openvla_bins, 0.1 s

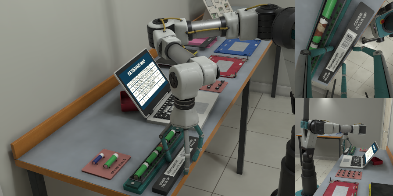R 115 204 1131, 4 90 44, 89 17 -42, 74, tips 0 -48 199, 35 21 199, -36 21 199. Base. Camera 697, -5 -90 -44

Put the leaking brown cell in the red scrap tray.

128 128 128 128 128 128 107 128 129 128 128 128 128 128 128 128 128 128 128
